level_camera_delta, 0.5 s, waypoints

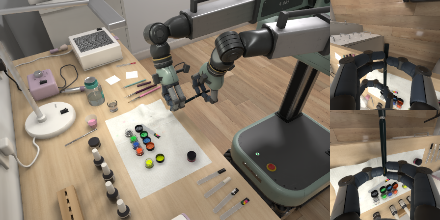R 3 545 577, 20 91 -36, 44 -41 -80, 3, tips 0 -11 129, 12 9 130, -12 9 131. L 97 533 635, -20 91 36, 46 41 -79, 3, tips 0 12 130, 12 -8 131, -12 -8 132. Camera 602, -4 69 72, 100 6 0

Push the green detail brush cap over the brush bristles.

R500495499500500500497t500508495i500494497m500493496 L496500498500500500497t500484488i500514491m500513492
